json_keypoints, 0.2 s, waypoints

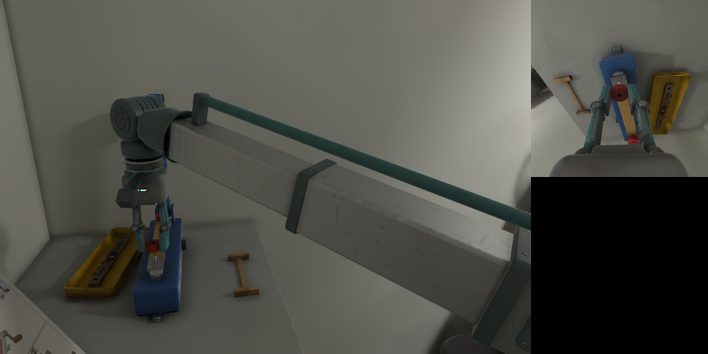R 650 -590 134, 0 0 -100, 99 -17 0, 27. Base. Camera 556 68 458, -17 -94 -30, -98 18 -1
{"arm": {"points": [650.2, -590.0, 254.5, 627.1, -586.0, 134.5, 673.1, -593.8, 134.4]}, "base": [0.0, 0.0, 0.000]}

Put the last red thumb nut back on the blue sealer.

{"arm": {"points": [649.7, -591.7, 247.5, 632.3, -589.1, 127.5, 667.2, -594.6, 127.5]}, "base": [0.1, -0.1, 0.000]}
